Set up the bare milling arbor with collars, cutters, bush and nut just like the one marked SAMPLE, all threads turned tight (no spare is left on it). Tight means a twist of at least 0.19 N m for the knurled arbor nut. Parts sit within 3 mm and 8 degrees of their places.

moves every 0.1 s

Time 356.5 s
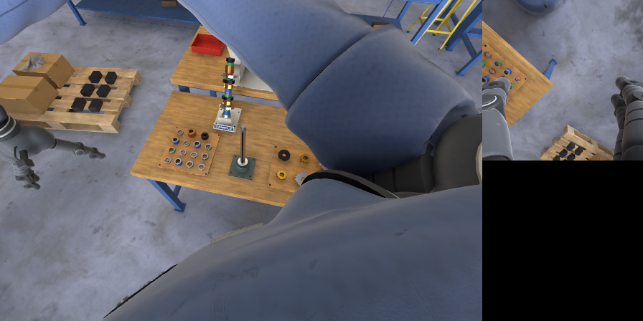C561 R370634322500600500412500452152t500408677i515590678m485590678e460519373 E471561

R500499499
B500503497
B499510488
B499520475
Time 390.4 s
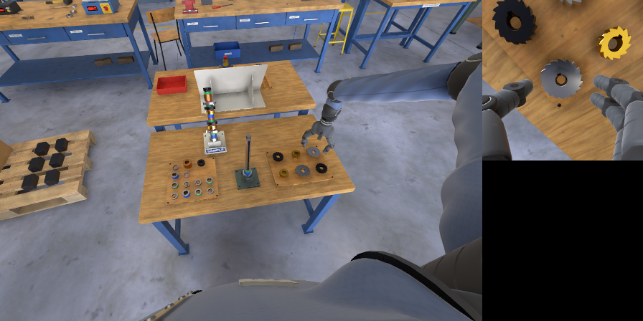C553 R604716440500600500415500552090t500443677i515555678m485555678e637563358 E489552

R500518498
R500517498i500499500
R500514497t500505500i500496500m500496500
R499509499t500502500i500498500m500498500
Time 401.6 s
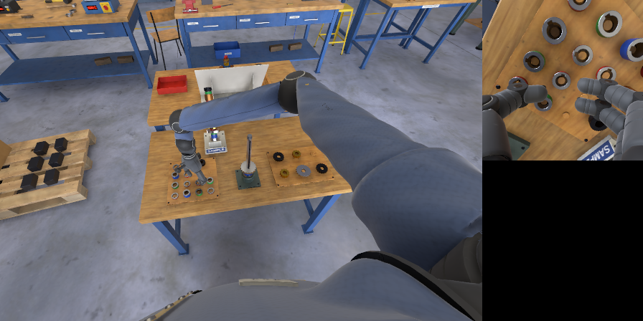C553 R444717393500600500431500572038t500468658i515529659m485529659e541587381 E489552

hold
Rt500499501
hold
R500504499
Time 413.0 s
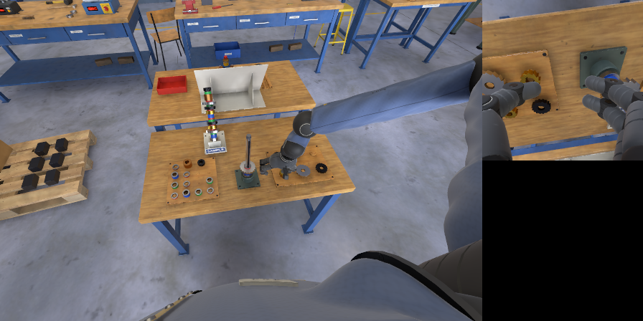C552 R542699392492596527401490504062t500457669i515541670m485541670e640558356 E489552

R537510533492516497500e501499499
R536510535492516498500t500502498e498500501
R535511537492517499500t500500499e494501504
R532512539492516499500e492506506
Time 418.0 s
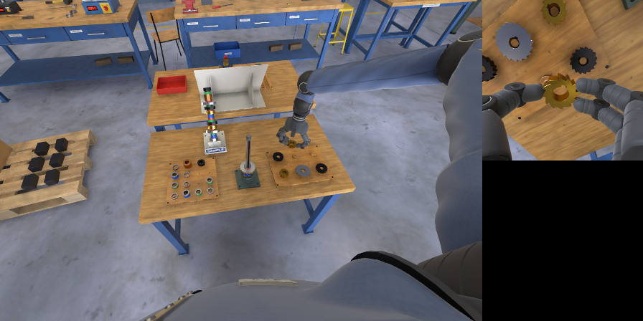C553 R565698432501600501410500545040t500463662i515526660m485526659e629556364 E489552

R470456490499486500500t500507498i500493497m500494497e492477506
R470456490499485500500e490475506
R469456490500484500500e489475506
R469458490499483499500
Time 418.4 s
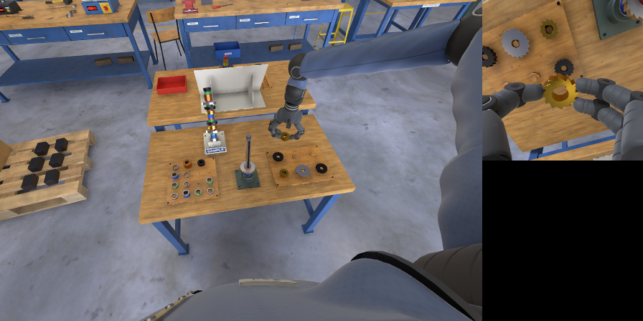C553 R553682429500600501403500526040t500463662i515526659m485526659e626544366 E489552

R467457489499483499500
R467458489499484500500
R467460488499483500500e485477506
R466460488500483500500e481476507
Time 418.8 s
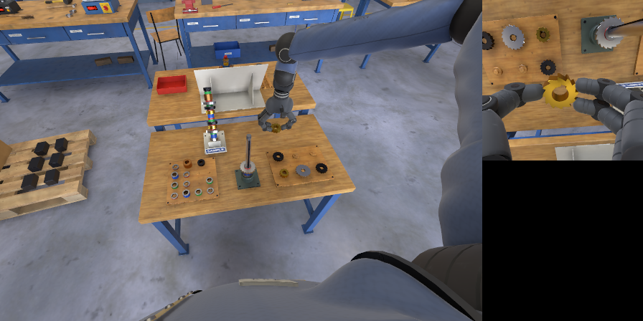C553 R537661424500600501400500496040t500463662i515526659m485526659e620533368 E489552

R464461486500484500500e480479507
R463464484499484500500e479481507
R461468481499485500500e479482507
R460472478500486499500e477486508
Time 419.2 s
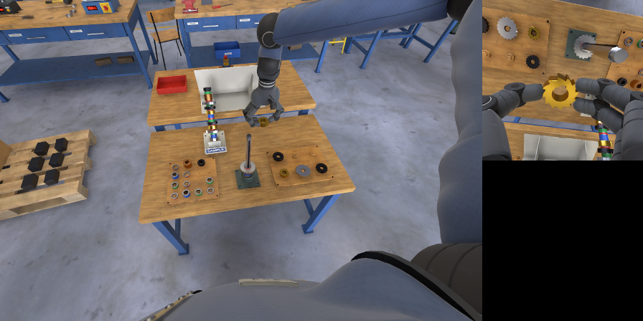C553 R523648418500600501403500475040t500463662i515526659m485526659e612523371 E489552

R462478474499487499500e476488508
R463482473499489500500e480488506
R470485477500492500500
R480489482500494500500
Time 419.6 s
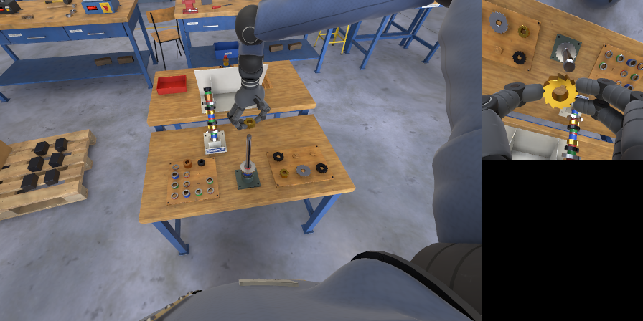C553 R507640407501600501409501458040t500463662i515526659m485526659e603517374 E489552

R489494490
hold
R499498499
hold
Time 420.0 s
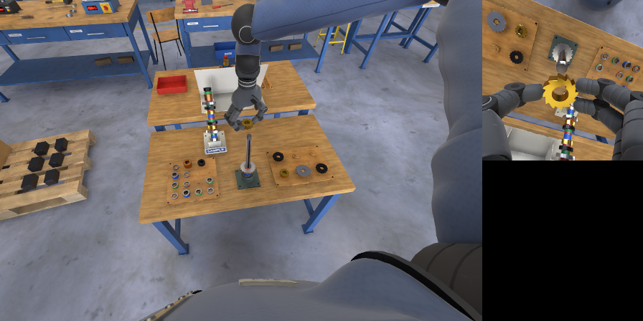C553 R505639405500600501410501457040t500463662i515526659m485526659e601517374 E489552

hold
Rt500507498i500493497m500493497
hold
R499499499
R499499499
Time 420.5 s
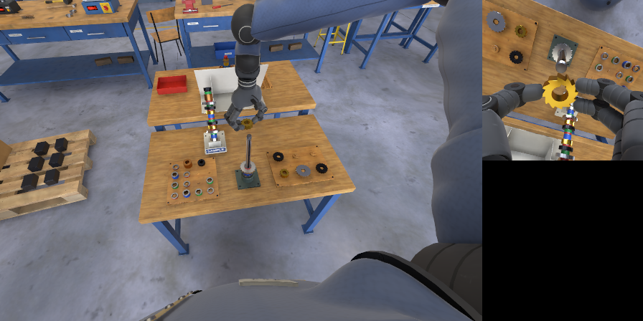C553 R505640406500600501410501457041t500463662i515526659m485526659e601517375 E489552

hold
hold
R501505493500500501500
R504512487500500502500
R506515486500500503500
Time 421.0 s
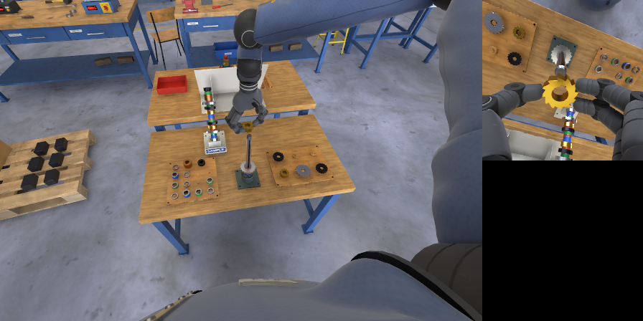C553 R506643403499600501410499457041t500463662i515526659m485526659e604519374 E489552

R504515488
R502514493500500501500
R499513497e502508501
R498512499
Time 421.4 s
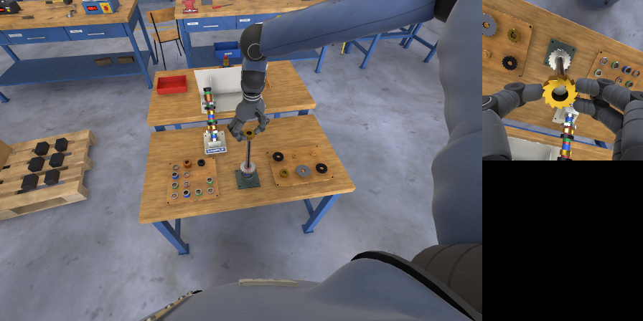C553 R507650400497600501410497457041t500463662i515526659m485526659e606524374 E489552

R498512499
R500512498502500502500
R500512498504500504500
R500512498508500507500
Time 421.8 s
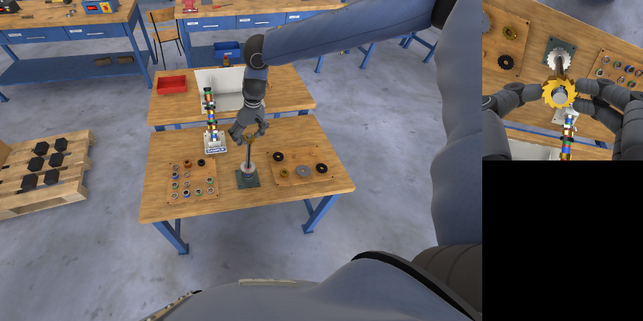C553 R507655401495600502410496457041t500462662i515525659m485525659e608528374 E489552

R499513498512500509500
R499513497513500511500
R499515498514500512500e540527482
R499516498515500513500e540528480
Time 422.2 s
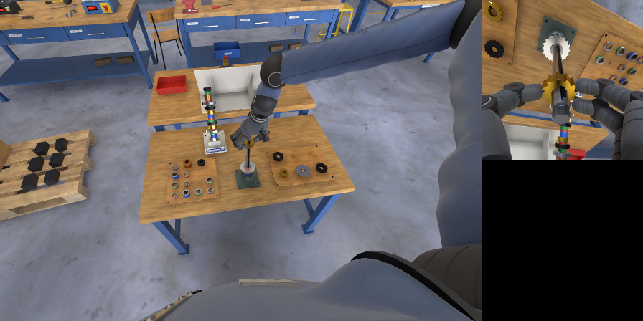C553 R507663401480595522411491455040t500462662i515525659m485524658e622537369 E489552

R499516497515500513500
R499516497514500513500
R499518497512500511500
R499527498505500505500
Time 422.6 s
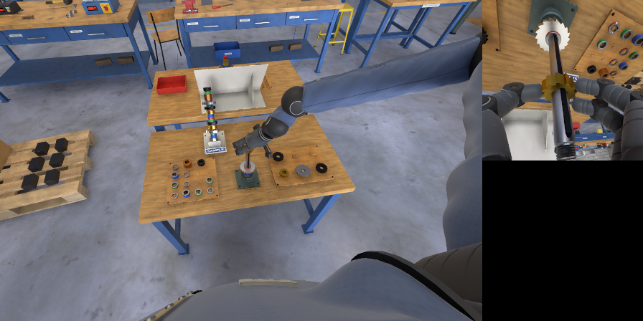C553 R506671401465585540413486453040t500462662i515525659m485524659e636551360 E489552

R498537499498500499500e493520504
R497542499496500497500e486520508
R497541499497500498500e488521506
R498537498
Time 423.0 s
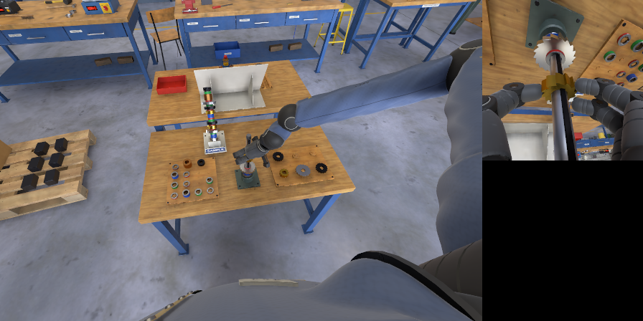C553 R506689401467587537412487454041t500462662i515525659m485524659e631560363 E489552

R499531498
R499522498
R498513499
R498506499
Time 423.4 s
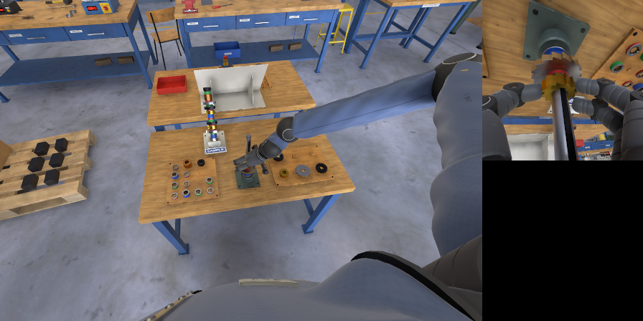C553 R506700401467587536412486454041t500462662i515525659m485524659e629567363 E489552

hold
hold
Rt500506499i500495498m500496498
Rt500502499i500498499m500499499
Rt500499501i500501500m500501500
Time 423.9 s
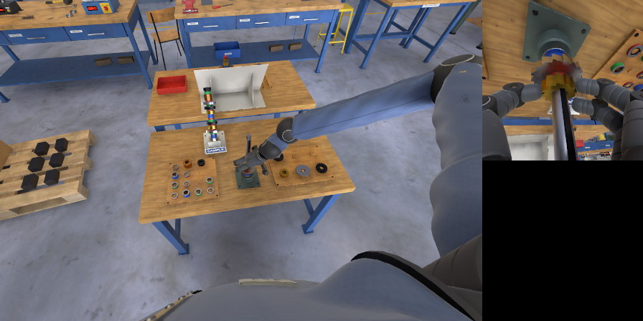C553 R506701401467587537412486454041t500461662i515525659m485524659e629568363 E489552

Rt500499502i500502500m500502500
Rt500497506i500504500m500504500
Rt500497507i500505500m500505500
R499499499t500496508i500511507m500512507
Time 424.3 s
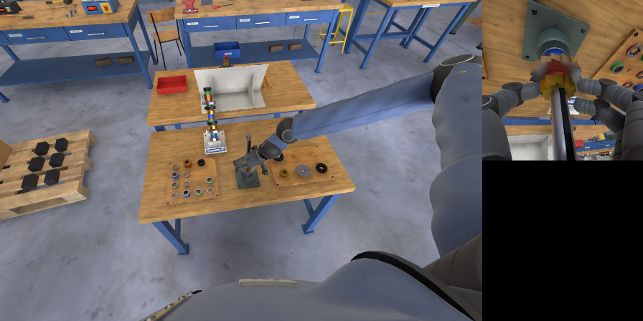C553 R506701401467587537412486454048t500458667i515529659m485527659e629568363 E489552

Rt500496504
Rt500499501
Rt500501498m500503502
Rt500501497
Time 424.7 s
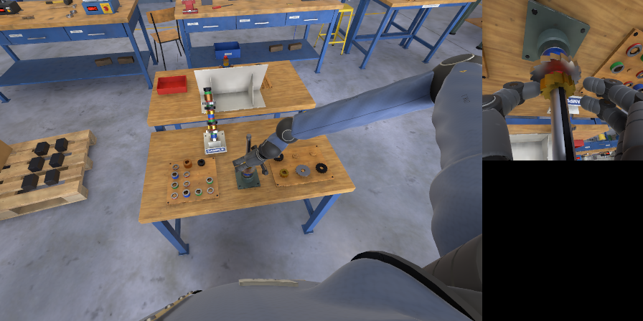C552 R506700401467587537412487454057t500458669i515538666m485537666e629568364 E489552

Rt500499497
Rt500497499i500501500
Rt500499499
Rt500500499
R500498497t500499504i500503505m500504505
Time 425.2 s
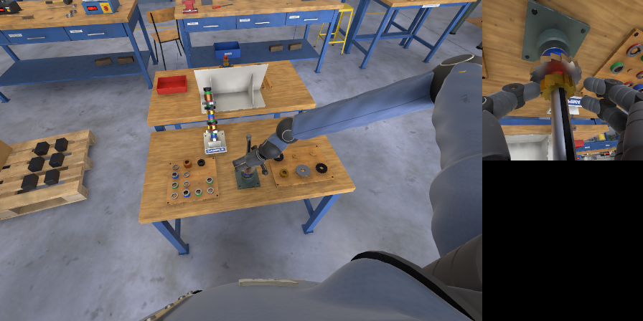C553 R506701401467587537412486454058t500458666i515538666m485538666e629568363 E489552

R503492489t500500506i500503505e506496496
R504486479t500501504i500495493m500495493e507492495
R491483469498504498500t500504495i500495493m500494491
R476485463496508497500t500504494i500496493
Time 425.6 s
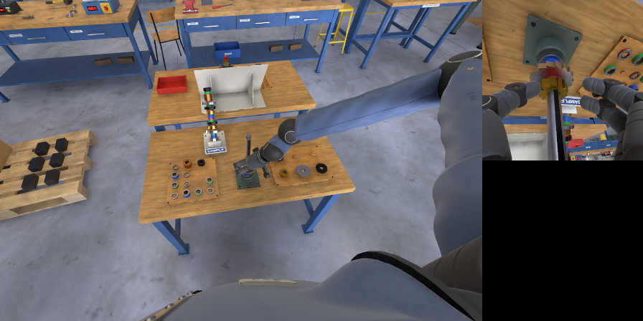C553 R507697395468587537412486455058t500457671i515537665m485537665e629565363 E489552

R462491467495510496500t500503496i500496497m500496497e450508526
R456497474495511495500t500502500i500499500m500499500e436510531
R454501479494512495500t500499501i500500499m500500499e427508531
R454504483493513495500t500504495i500498499m500498500e424504529
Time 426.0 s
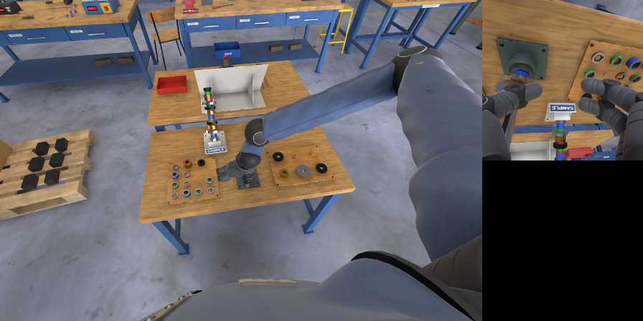C553 R489695381479592534405488472052t500460666i515534661m485534661e604568376 E489552

R454506485493513496500t500506492e423507521
R452508487493514496500e424509516
R448511489492516496500t500504497
R446514492491516496500t500501500i500497499m500497499
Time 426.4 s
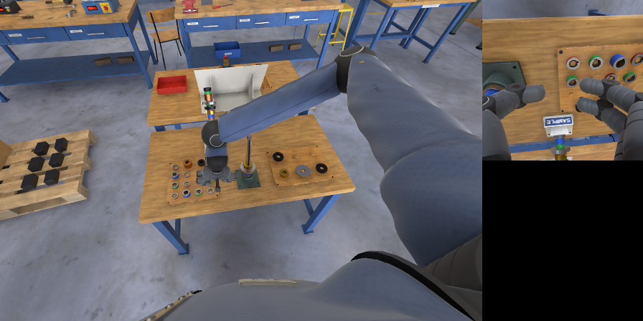C553 R468699376490596526400491496044t500466659i515532660m485531660e571572384 E489552

R446516494491516496500t500507499i500493498m500492497
R447517496491516498500t500501500i500500501m500500499e440520496
R448518498492515499500i500502501m500502501e446520493
R448519499492514499500e449523490
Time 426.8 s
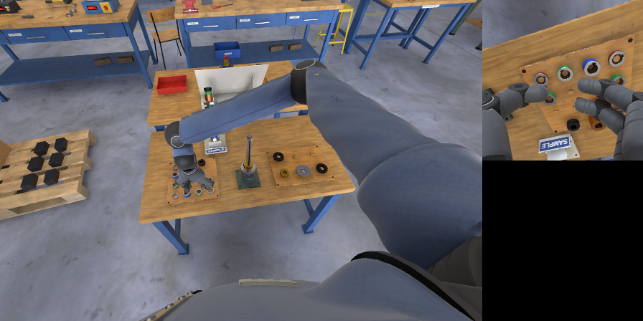C553 R446708374499599514402496521038t500468659i515529660m485529659e544582382 E489552

R448518499492514500500m500502501e452523488
R449517499494513501500e456520487
R452514498495511501500
R462509498496507501500
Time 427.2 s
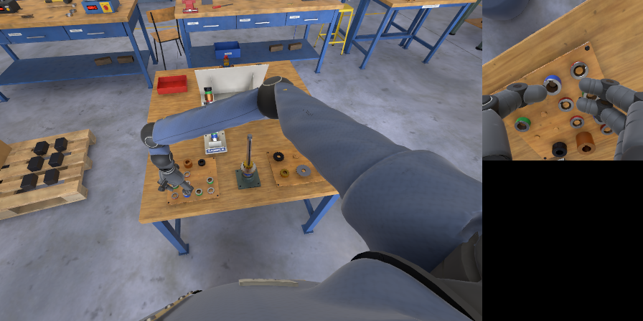C553 R424715374501600502408500540041t500467659i515531660m485531660e523590377 E489552

R473506497498505501500
R487502498
hold
R500499500500500501500
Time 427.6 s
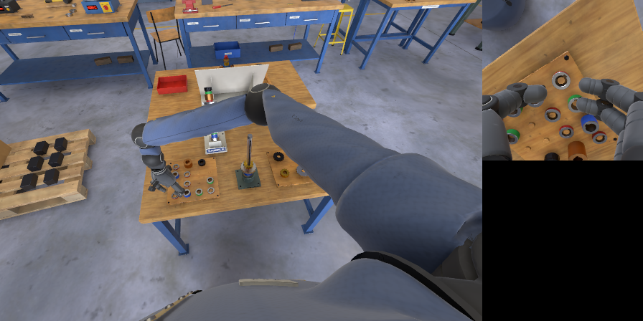C553 R417717373501600500410501544041t500467659i515531660m485531660e517593374 E489552

hold
hold
hold
hold
R500499499
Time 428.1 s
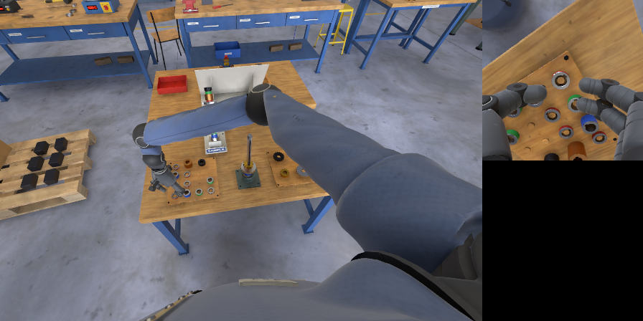C553 R417717374500600500410500544041t500467659i515531660m485531660e517593374 E489552

R501499500
hold
hold
R500508498
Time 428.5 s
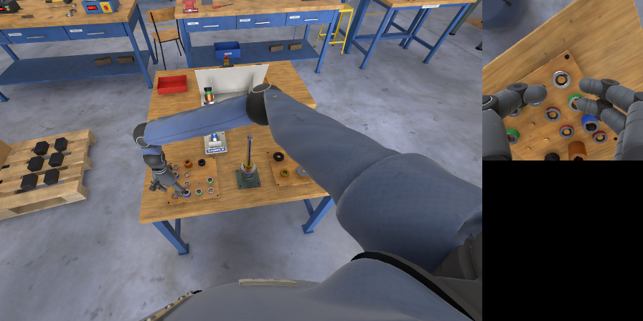C553 R417718374500600500410500544041t500467659i515531660m485531660e517593374 E489552

R501517498501500500500
R501521498
R500519499t500501500
R500515499t500503499i500498499m500498499
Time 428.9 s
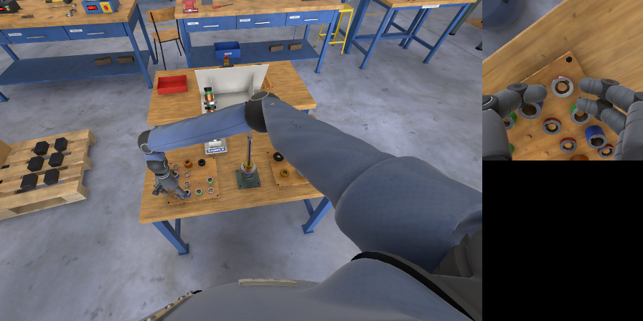C553 R417726374500600500410500544041t500467659i515531660m485531660e516598372 E489552

R500511498t500503500i500498500m500498500e497505497
R500506499t500502500
Rt500503499i500498499m500498499
Rt500499500i500500501m500500501
Rt500502500i500496500m500496500
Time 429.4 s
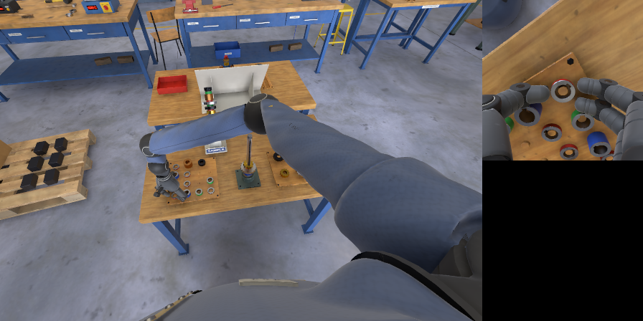C553 R418729374500600500410500544035t500471658i515529660m485529660e516599372 E489552

Rt500503501i500496501m500496501
Ri500495500m500495500
Rt500504500i500495500m500495500
Rt500503500i500495500m500495500
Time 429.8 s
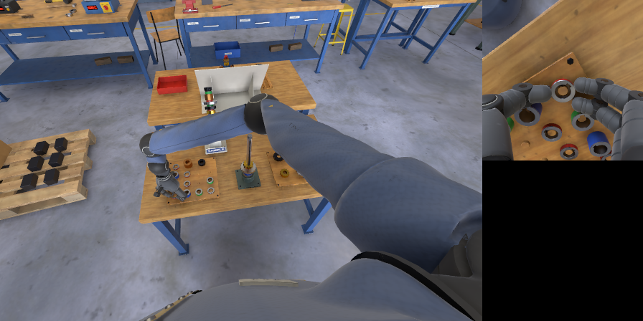C553 R418729374500600500410500544027t500474659i515524660m485524660e516599372 E489552

Rt500503500i500495500m500495500
Rt500499500i500499500m500499500
Rt500501499i500498499m500498499
Rt500502498i500498498m500497498
Rm500498498
Rt500504498i500497498m500496498
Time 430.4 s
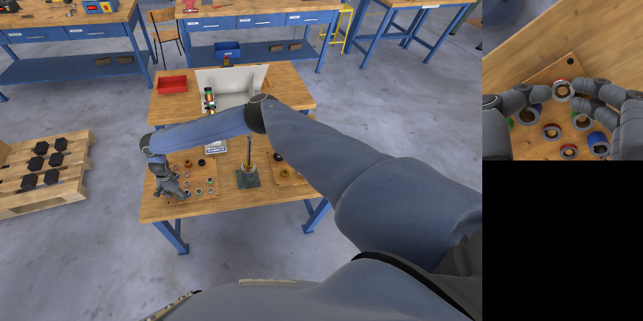C553 R418729374500600500410500544025t500474659i515521660m485522660e516599372 E489552

Ri500497499
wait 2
R499496499
R500492499500499500500
R504484501500498500500
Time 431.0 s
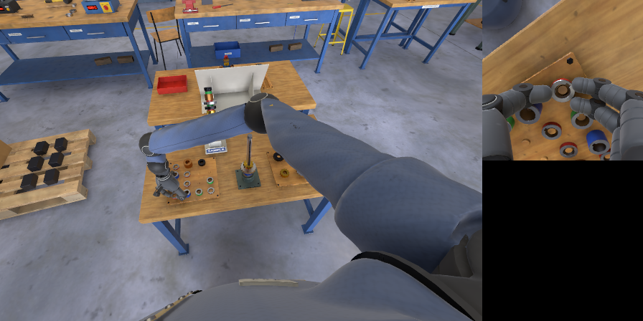C553 R418728374500600500410500544025t500474659i515521660m485522660e516598372 E489552

R509476502500496500500
R518468506500493500500
R526462509500490500500e526472516
R531460511500488499500e530468516
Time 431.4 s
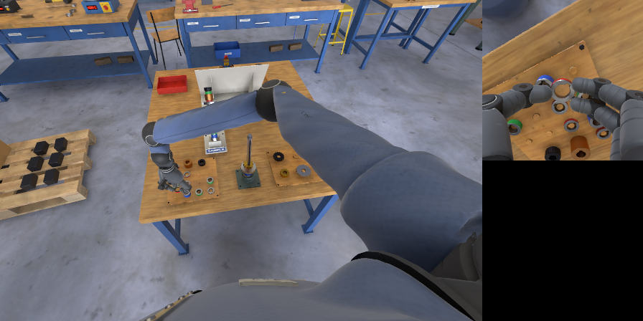C553 R425715377499600501406499534025t500474659i515521660m485522660e526589378 E489552

R532460512500487499500e531470514
R533460513499486499500e533469513
R533460513499485499500e533467512
R533459513499484499500
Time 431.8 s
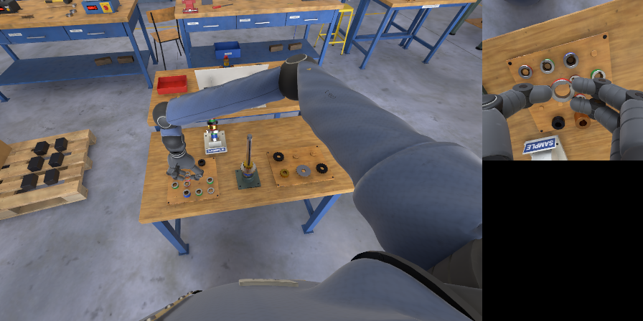C553 R440697382499600501401499514025t500474659i515521660m485522660e541574384 E489552

R533460512499483499500
R533460513500483499500
R533460513500484499500
R533460513499483499500e533467502
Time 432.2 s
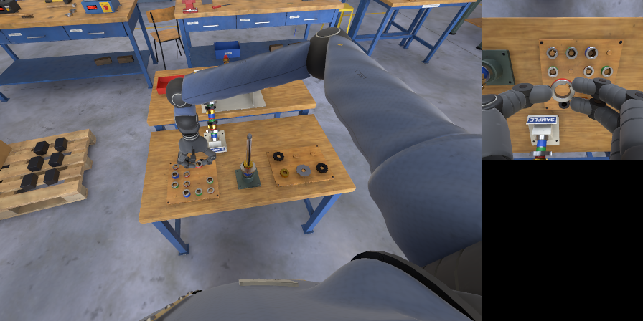C553 R455679388499600501401499488025t500474659i515521660m485522660e557560386 E489552

R534461513499483499500
R535462513500483499500
R536463512500484499500
R537464512499484499500
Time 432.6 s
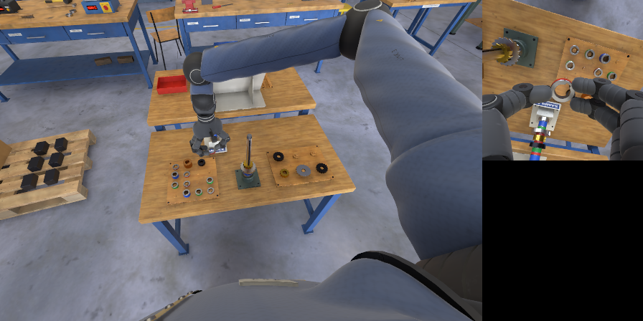C553 R471663394499600501407499463025t500474659i515521660m485522660e574547385 E489552

R538467511499485499500e536471493
R540470510500486499500e533457490
R541471510500486499500e534457488
R542472509500488499500e532460486
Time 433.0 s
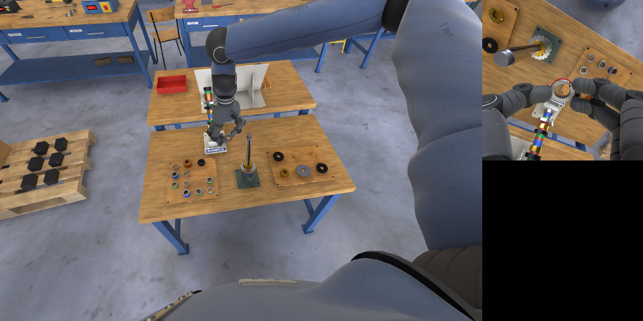C553 R488649399499600501418500443025t500474659i515521660m485522660e589530381 E489552

R541474509500489499500e532465485
R535479508499491499500e528479487
R527484506499494499500e523491490
R515491503500497499500e515497494
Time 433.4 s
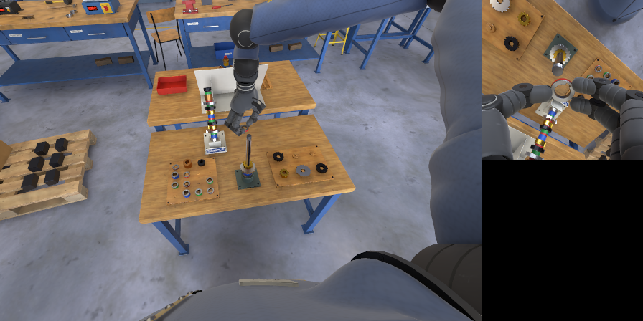C553 R503641403499600500426500433025t500474659i515521660m485522660e602519375 E489552

Re503500499
hold
hold
hold
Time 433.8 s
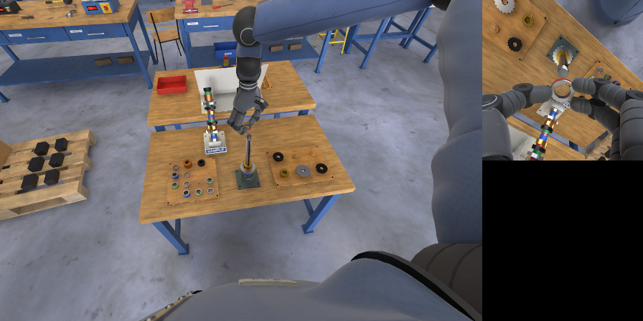C553 R505640403500600500427500432025t500474659i515521660m485522660e603519374 E489552

hold
R500498498
hold
hold
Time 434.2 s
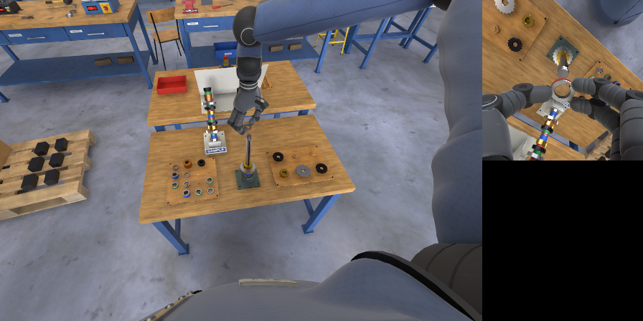C553 R506640403500600500427500432025t500474659i515521660m485522660e603519374 E489552

R502507495
R505516491
R505518492
R503516495
